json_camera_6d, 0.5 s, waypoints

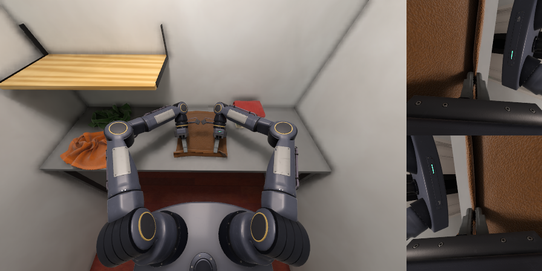R 67 81 742, -15 99 8, 1 -8 100, 6. L -96 79 744, 13 99 8, -1 9 -100, 4. Base. Head 0 52. Camera 1468, 0 -61 -79
{"right": {"position": [0.067, 0.081, 0.742], "rotation": [-0.989, -0.147, -0.005, 0.008, -0.084, 0.996], "gripper": 0.006}, "left": {"position": [-0.096, 0.079, 0.744], "rotation": [0.991, -0.132, -0.018, -0.007, 0.085, -0.996], "gripper": 0.004}, "base": [0.000, 0.000, 0.000], "head": [0.000, 0.908]}

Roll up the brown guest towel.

{"right": {"position": [0.068, 0.055, 0.757], "rotation": [-0.989, -0.147, -0.015, 0.007, -0.150, 0.989], "gripper": 0.007}, "left": {"position": [-0.097, 0.052, 0.759], "rotation": [0.991, -0.131, -0.028, -0.008, 0.148, -0.989], "gripper": 0.000}, "base": [0.000, 0.000, 0.000], "head": [0.002, 0.906]}
